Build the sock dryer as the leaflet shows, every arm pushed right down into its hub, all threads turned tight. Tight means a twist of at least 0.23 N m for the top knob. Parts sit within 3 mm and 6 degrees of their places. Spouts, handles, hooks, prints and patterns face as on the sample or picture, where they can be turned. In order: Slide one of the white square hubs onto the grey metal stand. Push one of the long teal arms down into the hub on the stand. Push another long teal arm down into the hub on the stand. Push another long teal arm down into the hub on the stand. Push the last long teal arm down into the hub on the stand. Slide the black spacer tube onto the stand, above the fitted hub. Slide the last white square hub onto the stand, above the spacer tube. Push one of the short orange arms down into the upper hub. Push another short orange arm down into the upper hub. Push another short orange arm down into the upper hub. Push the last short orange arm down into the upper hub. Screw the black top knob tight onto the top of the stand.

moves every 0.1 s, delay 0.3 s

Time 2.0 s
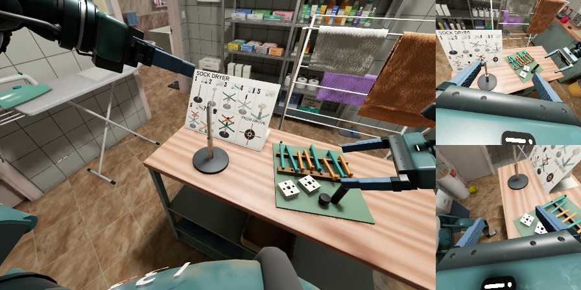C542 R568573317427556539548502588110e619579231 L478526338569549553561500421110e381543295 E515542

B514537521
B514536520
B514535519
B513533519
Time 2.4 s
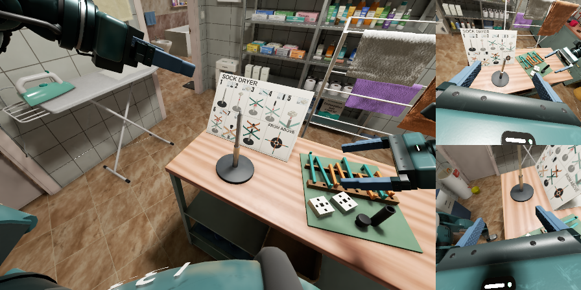C542 R568573317427556539548502588110e619579231 L478526338569549553561500421110e382543295 E515542

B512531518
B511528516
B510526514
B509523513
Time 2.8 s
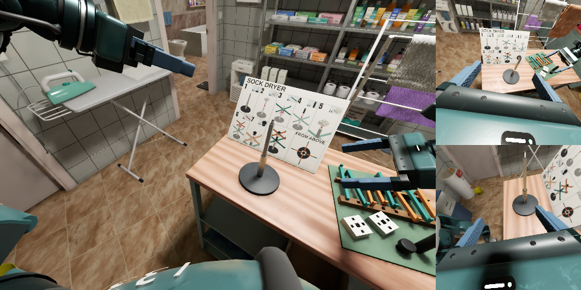C542 R568573317427556539548502588110e619579231 L478526338569549553561500421110e381543295 E515542

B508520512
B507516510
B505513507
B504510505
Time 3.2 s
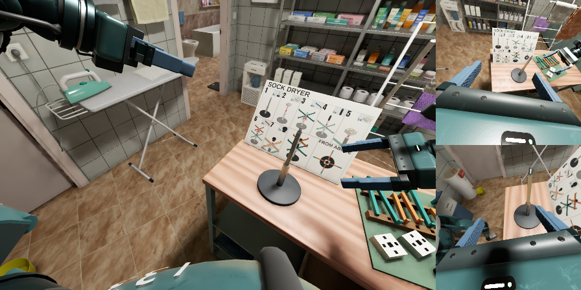C542 R568573317427556539548502588110e619579231 L478526338569549553561500421110e381543295 E515542

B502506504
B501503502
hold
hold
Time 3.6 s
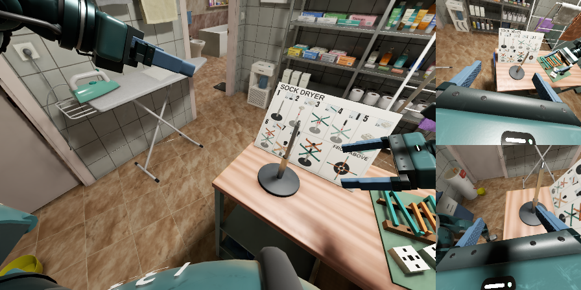C542 R568573317427556539548502588110e619579231 L478526338569549553561500421110e381543295 E515542

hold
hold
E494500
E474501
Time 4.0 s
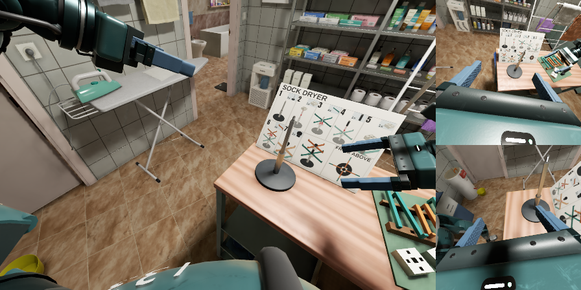C542 R568573317427556539548502588110e619579231 L478526338569549553561500421110e381543295 E515542

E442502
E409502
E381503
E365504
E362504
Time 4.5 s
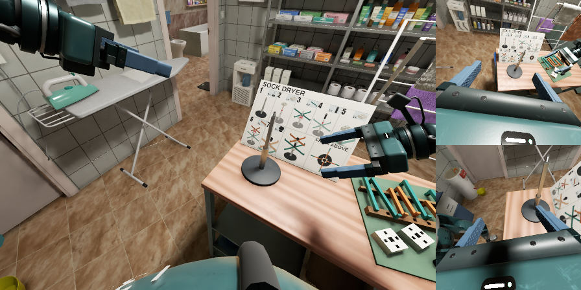C542 R554573327422556528534502594110e617579249 L463525334561549562572500430110e373543277 E507542

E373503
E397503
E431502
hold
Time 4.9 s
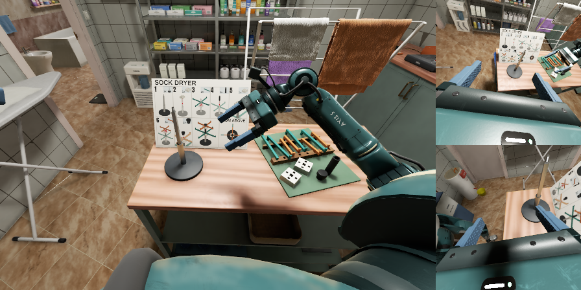C543 R493573342419556481478502598110e588579311 L412525299517549585598500480110e367543203 E474543

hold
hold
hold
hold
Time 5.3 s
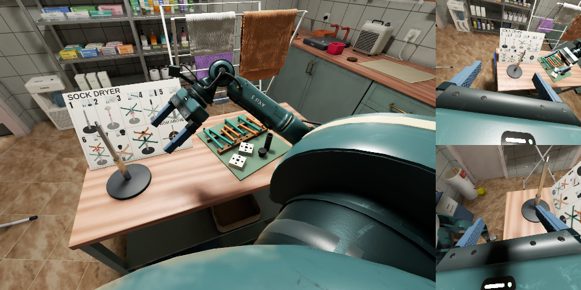C544 R460572336428556458450502587110e560579334 L395525270491549587600500510110e380543165 E457544

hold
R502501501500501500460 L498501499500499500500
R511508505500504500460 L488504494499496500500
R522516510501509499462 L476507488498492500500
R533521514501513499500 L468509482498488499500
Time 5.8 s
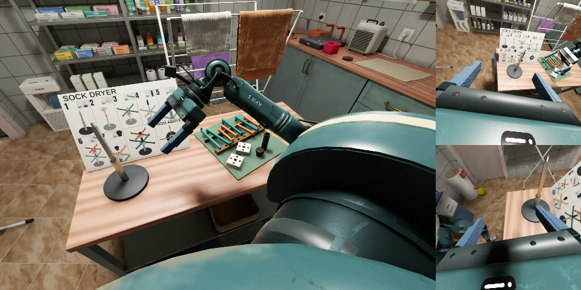C544 R459572335429556457450502586109e559579334 L395525269490549587599500511110e381543164 E457544

R539523516501516498500e546500470 L464512478497486499500
R543525517501517498500e541507462 L463515475497486499500
R544526518501518498500e535511457 L464517472497486499500
R544526518501518498500 L468518470497485499500
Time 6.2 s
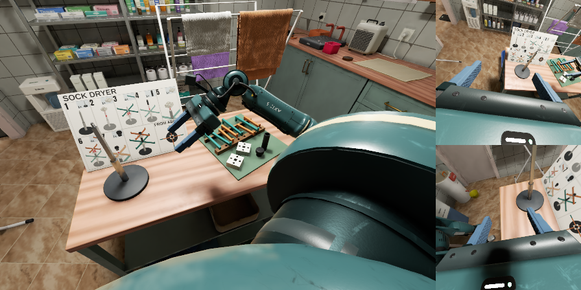C544 R470580340424557469464501593072e572577329 L384528263479552583597500525110e384541157 E457544

R545527518500518498500 L471519467497485499500
R545528517500517498500 L475520466497485499500
R545529517500517497500 L477522464497485498500
R544531518500517497500 L481524463497485498500e531480480
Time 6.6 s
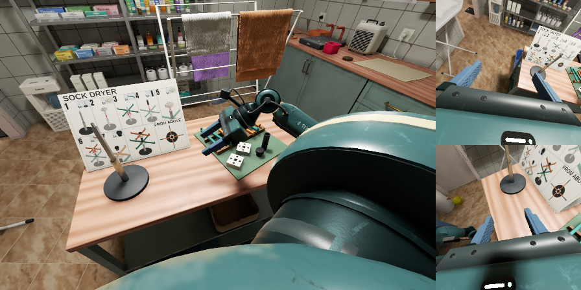C544 R489591348420559492490501600067e587581311 L368536251463556574589500545110e395534142 E457544

R542533518500517498500 L485525462497485498500e530483483
R538536517500518498500 L489525461497485498500e530485485
R533538517500518498500 L493525461497485497500
R521533514500515498500 L497521467498488498500
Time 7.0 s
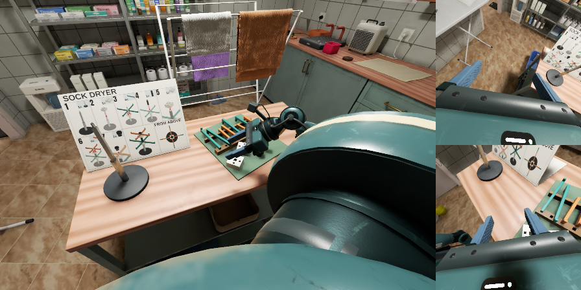C544 R508603356422562512516501599067e593586292 L359546235449560562577500564110e409523131 E457544

R508527510500511498500 L498516475499491498500
R501515505500506499500 L499509486499494499500
hold
hold
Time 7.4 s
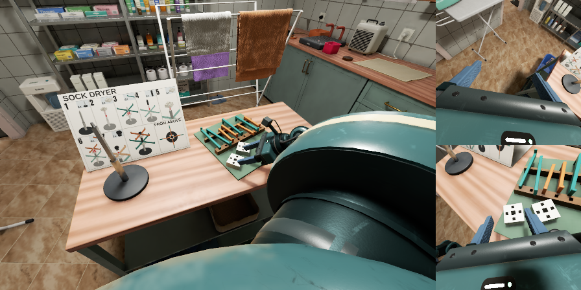C544 R520618362429564530539500592067e592590279 L356556220440563548562500578110e421517126 E457544

R500500500
R499501500
R497508503499502499500
R494516505
R492519506500502500500
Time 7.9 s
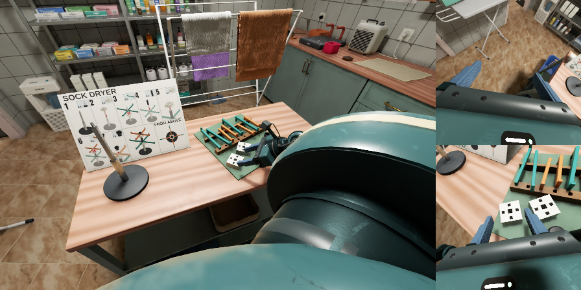C544 R520621363430564532542500591067e591592278 L356557217438564546559500580110e424516125 E457544

R492516505
R493514504
R493513503
R495508502
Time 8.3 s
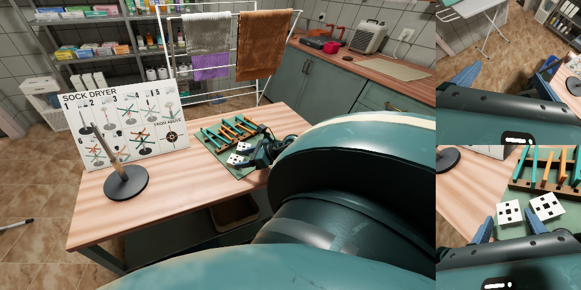C544 R518626365432565534544500590067e589594279 L356557217438564546559500580110e424516125 E457544

hold
hold
R500500500500500500478
R500500500
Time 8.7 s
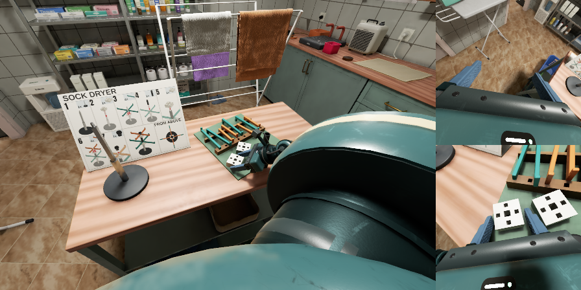C544 R515631367432564534545500589067e586596281 L356557217438564546559500580110e424516125 E457544

hold
hold
hold
hold
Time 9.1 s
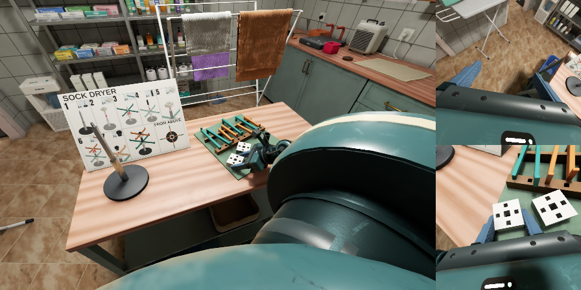C544 R515632367432564534545500589054e586596281 L356557217438564546559500580110e424516125 E457544

R496487498500499500500
R490474494500497500500
R480467488500493500500e502495511
R470464483500490500500
R465463481500489500500
